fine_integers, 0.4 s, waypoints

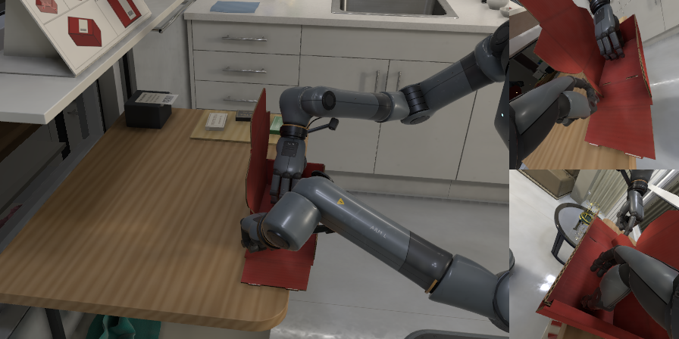R 562 -46 799, 0 -2 -100, 14 99 -2, 52, tips 17 12 124, 27 82 125, 6 80 125, -16 81 121. L 604 197 815, 8 -13 -99, -50 85 -15, 0, tips 35 -78 94, 30 -110 120, 6 -40 64, -13 -38 59. Base. Camera 530 997 1487, 10 -85 -51, -99 -12 1
56161,-4647,79950,2228,31300,-277,5218,1651,1232,12371,2675,8199,12471,560,8000,12456,-1561,8075,12136,60429,19712,81471,-8036,29847,-2302,0,3488,-7770,9415,2950,-10970,12028,560,-4044,6435,-1302,-3755,5938,0,0,0

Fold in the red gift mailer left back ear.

56144,-4985,79152,2234,31355,-622,5186,1677,1263,12373,2576,7607,12473,560,8441,12557,-1608,8092,12139,56907,14550,82428,-10420,29649,-80,0,3482,-7763,9412,2949,-10963,12148,560,-4045,6410,-1300,-3796,5946,2,0,-1
